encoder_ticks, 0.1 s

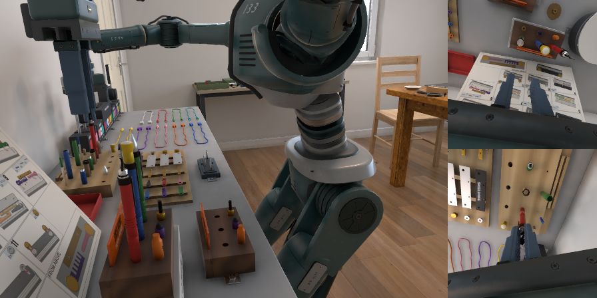R joints 95 33 -99 73 -84 86 -80, 563 -207 163, 0 0 -100, 87 50 -1, 9. L joints 128 74 -109 111 -74 102 -137, 381 356 291, 1 -1 -100, -9 100 -1, 27. Torso joints 393. Base. Camera 232 785 354, -6 -95 -30, -100 7 -5
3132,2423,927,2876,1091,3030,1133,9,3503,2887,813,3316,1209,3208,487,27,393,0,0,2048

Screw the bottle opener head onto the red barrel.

3131,2422,921,2876,1090,3027,1469,0,3503,2886,812,3315,1209,3208,487,27,392,0,0,2048
